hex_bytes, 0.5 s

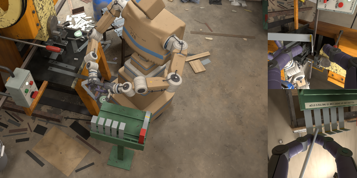R -184 1530 953, 14 22 -97, 98 -16 11, 0, tips 0 -5 145, 0 8 146. L -164 1330 903, -84 43 32, -46 -89 -2, 36, tips 0 27 146, 0 -26 147. Base. Camera 1655, 4 83 56, 100 -5 0

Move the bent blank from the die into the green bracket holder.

77088C91A705850758FFF8007F08078007F27EE7FF8017FF800800800B60800800800800800800800800800
